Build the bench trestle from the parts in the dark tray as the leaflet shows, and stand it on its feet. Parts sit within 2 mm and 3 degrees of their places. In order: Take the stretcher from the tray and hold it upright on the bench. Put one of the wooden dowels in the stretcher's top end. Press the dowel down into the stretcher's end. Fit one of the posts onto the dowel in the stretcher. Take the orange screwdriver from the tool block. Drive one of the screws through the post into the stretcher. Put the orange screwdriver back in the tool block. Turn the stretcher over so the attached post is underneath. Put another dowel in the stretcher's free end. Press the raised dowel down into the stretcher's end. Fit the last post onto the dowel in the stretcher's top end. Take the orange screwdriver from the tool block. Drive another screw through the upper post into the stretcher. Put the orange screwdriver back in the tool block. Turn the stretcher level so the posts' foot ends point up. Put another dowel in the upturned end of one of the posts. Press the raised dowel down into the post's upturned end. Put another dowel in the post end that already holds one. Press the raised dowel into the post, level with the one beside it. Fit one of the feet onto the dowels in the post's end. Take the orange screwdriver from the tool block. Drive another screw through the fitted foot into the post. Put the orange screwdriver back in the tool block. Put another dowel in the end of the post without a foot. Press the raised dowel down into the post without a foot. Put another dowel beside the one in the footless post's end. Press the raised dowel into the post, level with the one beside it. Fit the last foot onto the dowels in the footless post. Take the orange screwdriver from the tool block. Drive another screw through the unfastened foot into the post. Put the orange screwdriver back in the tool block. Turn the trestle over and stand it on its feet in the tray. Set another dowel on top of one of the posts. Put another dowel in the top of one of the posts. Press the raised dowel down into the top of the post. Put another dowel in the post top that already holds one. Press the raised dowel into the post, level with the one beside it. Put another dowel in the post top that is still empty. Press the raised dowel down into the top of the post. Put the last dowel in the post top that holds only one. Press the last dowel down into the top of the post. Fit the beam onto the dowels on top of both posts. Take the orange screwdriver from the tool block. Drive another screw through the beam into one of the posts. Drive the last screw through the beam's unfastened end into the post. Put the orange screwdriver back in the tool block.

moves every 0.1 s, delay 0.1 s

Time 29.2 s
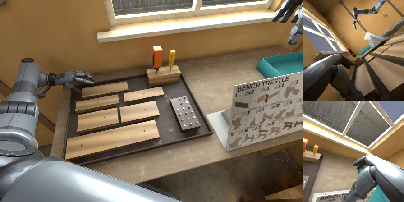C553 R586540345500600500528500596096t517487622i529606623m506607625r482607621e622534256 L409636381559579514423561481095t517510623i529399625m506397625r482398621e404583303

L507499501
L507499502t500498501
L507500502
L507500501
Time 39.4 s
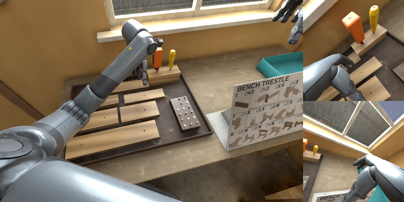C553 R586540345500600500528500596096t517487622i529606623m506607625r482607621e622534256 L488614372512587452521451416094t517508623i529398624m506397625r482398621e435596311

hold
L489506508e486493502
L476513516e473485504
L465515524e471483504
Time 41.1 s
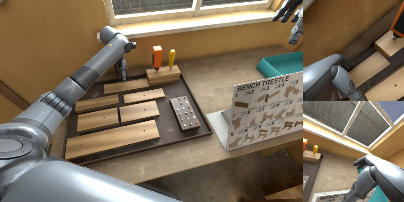C553 R586540345500600500528500596096t517487622i529606623m506607625r482607621e622534256 L461628391511587452520450416094t517508623i529398624m506397625r482398621e421587313

L501514500
L501514501500501500500
L501512501
L500510500
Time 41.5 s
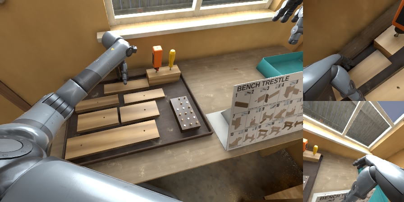C553 R586540345500600500528500596096t517487622i529606623m506607625r482607621e622534256 L462634391511587451519450415094t517508623i529398624m506397625r482398621e422588313

L499507500
L500505499
L501502497
L501501496
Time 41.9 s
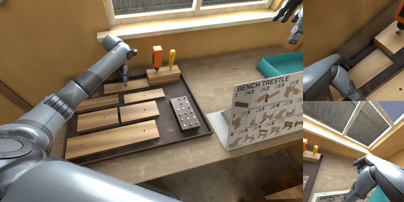C553 R586540345500600500528500596096t517487622i529606623m506607625r482607621e622534256 L462637391511587451519450415094t517508623i529398624m506397625r482398621e423589312

L500499497
L500498498
L500491500
L499484501501500500500t500496500i500505501r500503500
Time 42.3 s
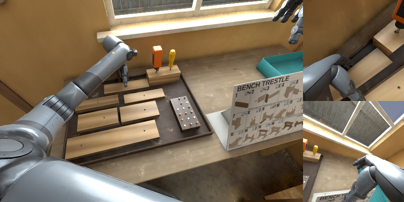C553 R586540345500600500528500596096t517487622i529606623m506607625r482607621e622534256 L462637390511587451519450415094t517508623i529397624m506397625r482398621e422590311

L496488500507500501500t500494500i500502500r500505500
L493498498514500503500t500494500r500505500
L492504496516500504500t500499500i500501500m500501500r500504500
L492504496517500504500t500488501i499509501m500506500r500504500
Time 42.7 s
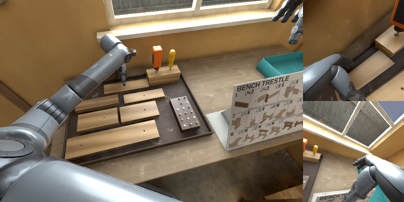C553 R586540345500600500528500596096t517487622i529606623m506607625r482607621e621534256 L460633390508593464520463409087t517502624i528400624m506397625r483403621e418591308

L493504496517500503500t500498500i500503500m500502500r500502500
L492505496517500503500i500503500m500505500r500501500
L492505496517499504500t500499500i500501500m500502500e483504478
L493505496515499504500t501481500i499511501m500507500
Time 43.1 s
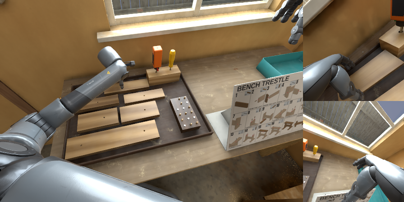C553 R586540345500600500528500596096t517487622i529606623m506607625r482607621e621534256 L456635390503599489521488403078t517499624i528405625m506402625r483405621e410595298

L496503498509500502500t500502500i500501500m500503500
hold
hold
hold
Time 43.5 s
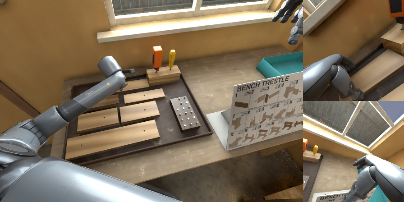C553 R586540346500600500528500596096t517487622i529606623m506607625r482607621e622534256 L455637389500600500522500402074t517498624i528408625m506406625r483405621e406596293

Li500499500
hold
hold
L500503499
L501508499
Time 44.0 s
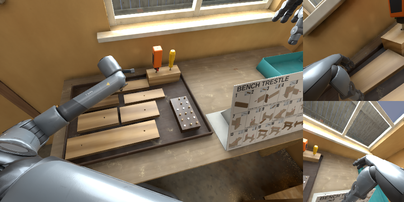C553 R586540345500600500528500596096t517487622i529606623m506607625r482607621e622534256 L455637389500600500522500402077t517500624i528406625m506406625r483405621e406596293

L501514500
L500518500
L500519500
L500516500
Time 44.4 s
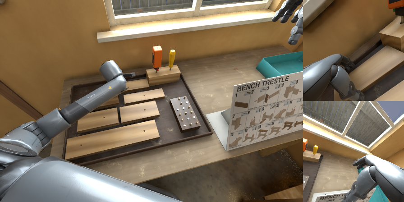C553 R586540345500600500528500596096t517487622i529606623m506607625r482607621e622534256 L455643389500600499522500402077t517500624i528406625m506406625r483405621e407597292

L500511500501500500500
L500506500
L500503500
hold
